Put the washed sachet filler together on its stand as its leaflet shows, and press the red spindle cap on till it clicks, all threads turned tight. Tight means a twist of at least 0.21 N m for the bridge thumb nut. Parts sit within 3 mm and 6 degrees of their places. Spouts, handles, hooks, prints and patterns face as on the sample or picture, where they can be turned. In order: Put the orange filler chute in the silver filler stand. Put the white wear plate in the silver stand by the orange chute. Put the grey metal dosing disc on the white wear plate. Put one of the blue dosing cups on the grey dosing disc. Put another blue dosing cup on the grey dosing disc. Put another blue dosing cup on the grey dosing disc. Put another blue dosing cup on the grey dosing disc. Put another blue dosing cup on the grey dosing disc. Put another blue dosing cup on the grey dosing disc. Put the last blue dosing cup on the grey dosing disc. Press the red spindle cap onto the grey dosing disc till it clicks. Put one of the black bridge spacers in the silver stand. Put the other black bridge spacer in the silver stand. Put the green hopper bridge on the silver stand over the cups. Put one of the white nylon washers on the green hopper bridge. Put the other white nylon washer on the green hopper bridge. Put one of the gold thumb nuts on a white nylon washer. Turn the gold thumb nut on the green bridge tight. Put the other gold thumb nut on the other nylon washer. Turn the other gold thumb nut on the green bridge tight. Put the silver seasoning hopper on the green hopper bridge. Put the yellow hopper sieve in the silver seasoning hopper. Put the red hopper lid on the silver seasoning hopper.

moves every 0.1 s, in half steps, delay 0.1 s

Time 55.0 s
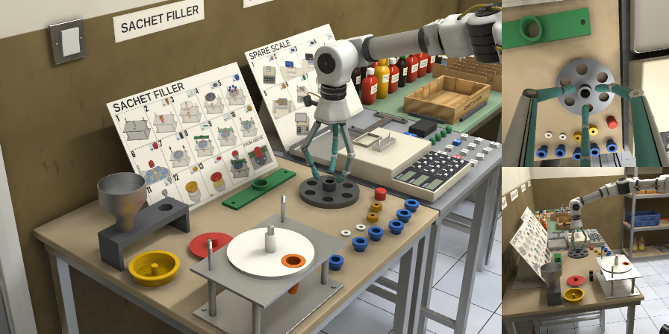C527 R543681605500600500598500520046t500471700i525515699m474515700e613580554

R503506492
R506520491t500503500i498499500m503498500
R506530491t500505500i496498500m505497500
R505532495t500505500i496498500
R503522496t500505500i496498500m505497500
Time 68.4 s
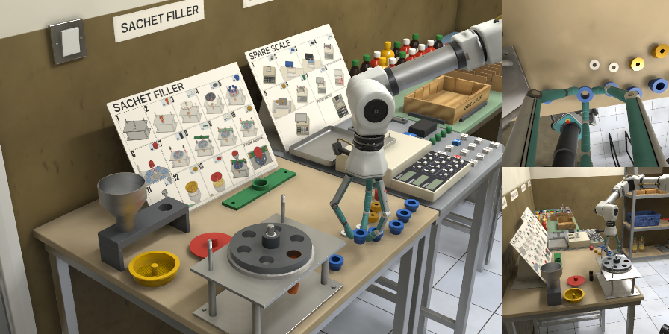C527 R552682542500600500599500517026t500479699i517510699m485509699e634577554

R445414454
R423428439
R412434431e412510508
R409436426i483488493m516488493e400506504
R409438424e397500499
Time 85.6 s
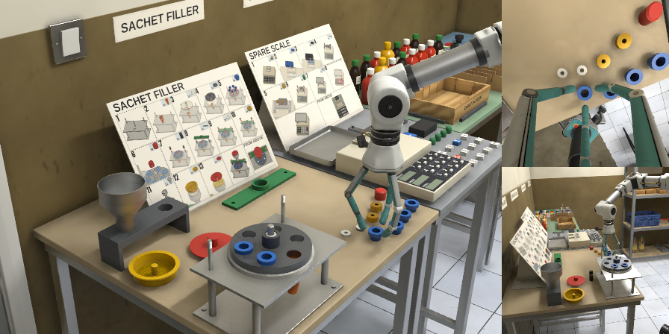C527 R563687552500600500600500491042t500473699i524514699m476514699e643575552

Rt500503500i496498500m504498500
Rt500503500i496498500m504498500
Rt500503500i496498500m504498500
Rt500503500i496498500m504498500
Rt500503500i496498500m504498500
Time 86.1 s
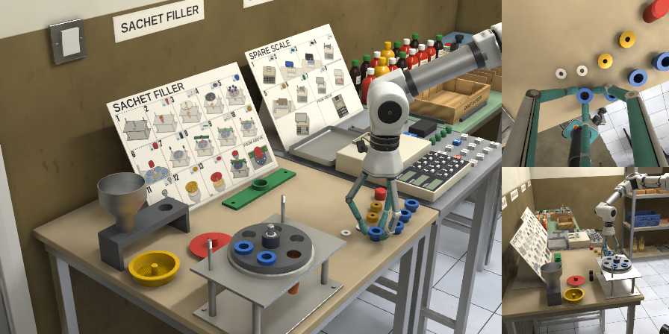C527 R563689552500600500600500491030t500478699i518510700m482511699e642575553

Rt500500501i499499500m501499500
Rt500505498i492495497m508495497
R501494496t500511496i485491494m515491494
R501472496t500515495i481489493m518489493
R501444496t500514496
R497414493
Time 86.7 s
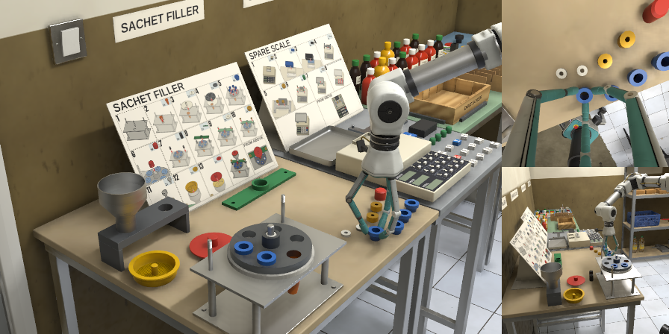C527 R563688552500600500600500491027t500479698i516510699m484510699e642575552

R488396488i483489493
R462398471500502500500
R437410455
R415424441500504498500
R403430435
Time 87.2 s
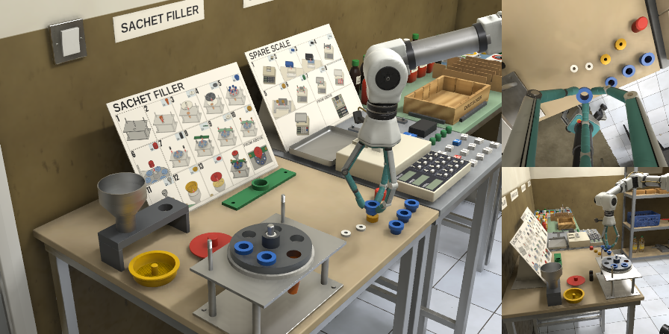C527 R557669548499600500600501490026t500479698i516510699m484510699e643574552

R400432433500504500500
R400432431500504500500
R402434431
R400432431500504500500e390498502
R400434431e388494493
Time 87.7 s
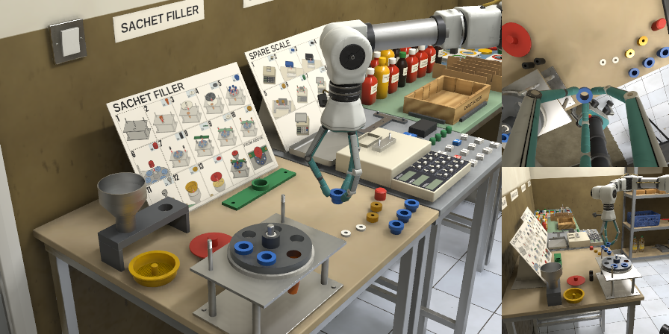C527 R536655535500600500599500487026t500479698i516510699m484510699e622577555

R398438430500504500500
R402454433500504500500i484489494m517489494
R404474433
R400494431500504502500
R398510428
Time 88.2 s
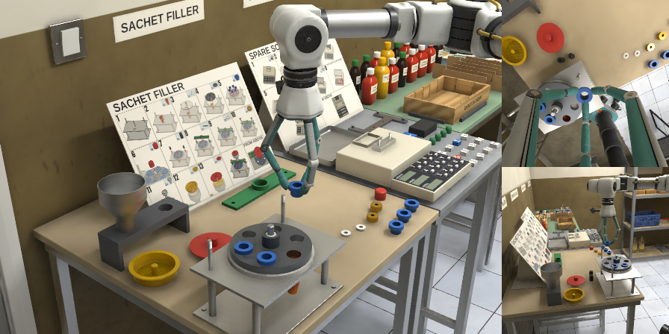C527 R514644521501600500599499485026t500479698i516509699m484510699e597576552

R402524431502504502500
R415534441
R442546458
R470552475500502502500m516488494
R489540490
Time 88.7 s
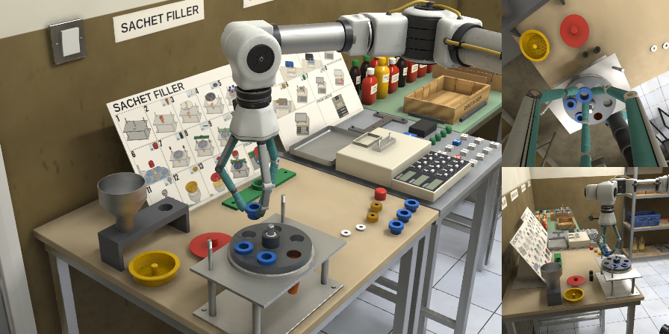C527 R495650508500600500598500483026t500479698i516509699m484510699e576578544

R498520498
hold
hold
R503498496
hold
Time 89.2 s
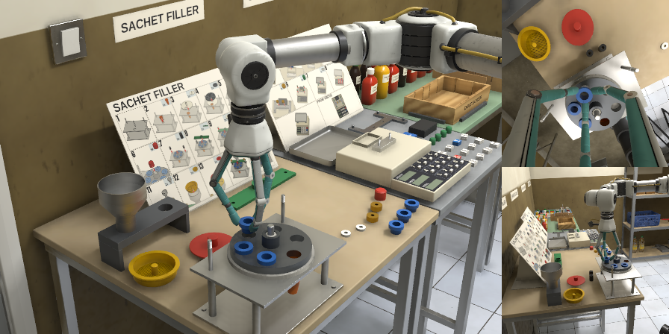C527 R493655507500600500598500482026t500479698i516509699m484509699e574580543

hold
Ri484488494
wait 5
R504500499
R504506499500500498500
R504512499
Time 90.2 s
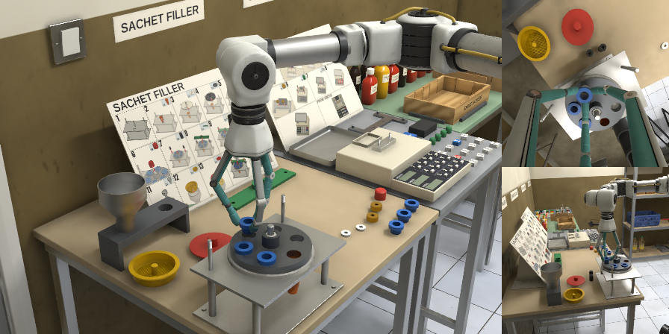C527 R493655507500600500598500482026t500478698i516509699m484509699e574580543

R502516498
R502516498
R503516496
R503510496
hold
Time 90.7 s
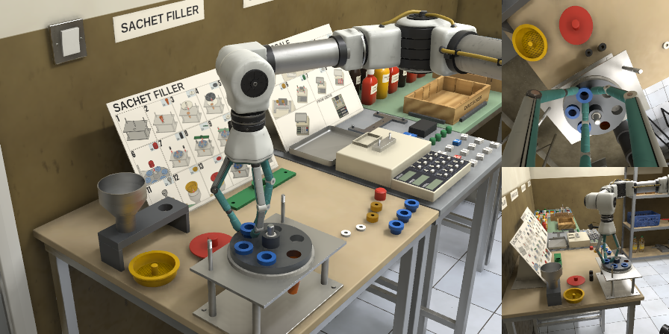C527 R494659507501600500598499482026t500478698i516509699m484509699e574582543

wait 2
Rt500510497i488491495m512491495
Rt500503499i496497499m504497499
Rt500499500i501500500m499500500
Rt500499500i501501500m499501500
Rt500499500i502501500m499501500
Rt500498500i502501500m498501500
Rt500497500i503502500m497502500
